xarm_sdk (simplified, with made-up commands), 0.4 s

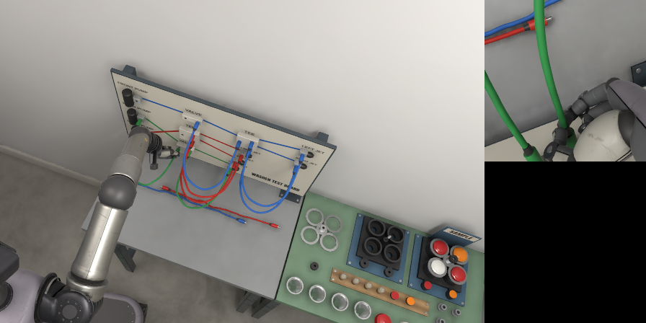R 612 -282 119, 23 -86 -46, 14 50 -86, 0, tips 15 31 89, 16 44 90, 5 38 53, -8 36 47. Base. Camera -22 -455 1443, 45 -3 -89, 15 -98 11
arm.set_servo_cartesian([612.3, -282.3, 118.6, -118.2, 13.6, -171.9])
arm.set_gripper_position(0)
arm.move_thumb(15.2, 30.6, 88.7)
arm.move_index(16.1, 44.5, 90.4)
arm.move_middle(5.3, 37.9, 52.8)
arm.move_ring(-8.3, 36.5, 47.1)
base.move(0.0, 0.0, 0.0)

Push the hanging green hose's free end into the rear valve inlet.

arm.set_servo_cartesian([632.0, -286.4, 117.3, -118.2, 13.7, -171.9])
arm.set_gripper_position(5)
arm.move_thumb(16.1, 44.3, 82.3)
arm.move_index(18.5, 31.9, 83.1)
arm.move_ring(-8.3, 36.4, 47.2)
